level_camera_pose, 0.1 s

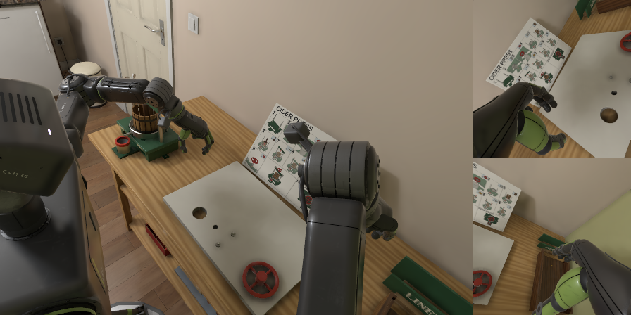R 223 393 268, 0 100 0, 90 0 43, 96, tips 15 -12 123, 21 106 124, 4 106 125, -13 107 122, -28 104 102. L -63 609 691, -1 100 1, -99 -1 -14, 46, tips 15 -16 125, 24 -77 125, 7 -77 126, -10 -40 66, -21 -39 59. Base. Camera 856, 8 67 74, 99 -12 0
R556598317500600500590500543096t500500500i500500500m500500500r500500500l500500500 L484652423499600501401499486046t500500500i500500500m500500500r500500500l500500500 B500500500

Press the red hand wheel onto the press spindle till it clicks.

L493658411499600501400499494046l500500499
